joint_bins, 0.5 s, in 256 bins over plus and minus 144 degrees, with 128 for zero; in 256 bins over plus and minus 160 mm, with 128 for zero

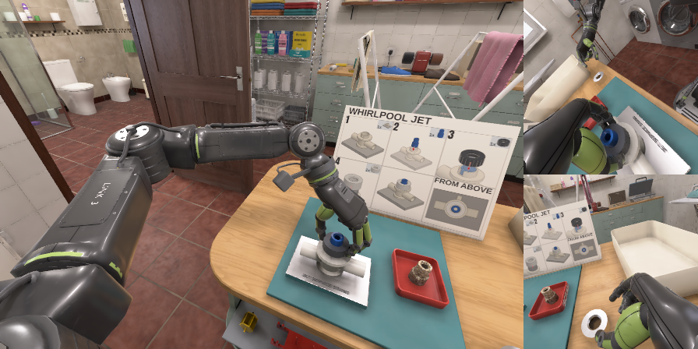R joints 65 102 -80 132 -116 19 -97, 403 -293 88, 26 70 -67, 94 -34 1, 32, tips 15 14 124, 15 79 125, 7 43 74, -10 40 66, -21 39 59. L joints 97 41 -92 97 121 -64 -45, 445 76 105, 0 0 -100, 10 100 0, 42, tips 15 -18 124, 23 -75 126, 6 -75 125, -10 -43 56, -22 -42 51. Torso joints 350. Base. Camera 96 44 488, 71 43 -56, 52 -85 0

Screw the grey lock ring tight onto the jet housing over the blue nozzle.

128 128 128 128 128 128 128 86 128 128 128 128 128 128 128 128 128 128 128 128 128 128 128 125 113 132 107 134 97 85 74 128 128 128 128 128 128 128 128 128 128 128 128 128 128 128 127 128 128 128
